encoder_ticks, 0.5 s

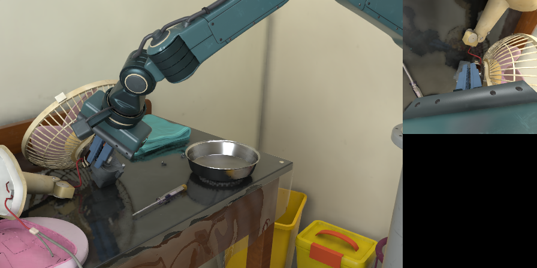R joints -17 59 70 37 30 -74, 647 38 71, 37 -43 -82, 81 -29 52, 5. Camera 536 856 426, -8 -93 -35, -100 7 4
1857,2714,2849,2469,2385,1208,5

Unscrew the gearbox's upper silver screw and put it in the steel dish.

1860,2717,2838,2474,2391,1643,7
